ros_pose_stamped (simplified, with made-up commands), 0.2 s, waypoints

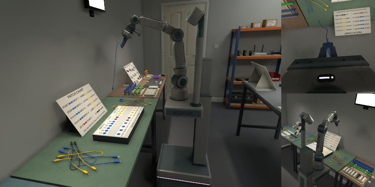R 521 109 572, 52 0 -85, 0 100 0, 11. Base. Camera 34 1477 639, 24 -92 -32, -97 -24 -5
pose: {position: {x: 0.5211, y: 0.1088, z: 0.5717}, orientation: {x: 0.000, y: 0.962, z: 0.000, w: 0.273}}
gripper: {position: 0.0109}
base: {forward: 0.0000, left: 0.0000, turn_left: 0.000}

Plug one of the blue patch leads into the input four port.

pose: {position: {x: 0.4883, y: 0.1475, z: 0.5600}, orientation: {x: -0.003, y: 0.970, z: 0.003, w: 0.243}}
gripper: {position: 0.0070}
base: {forward: 0.0002, left: 0.0000, turn_left: 0.000}
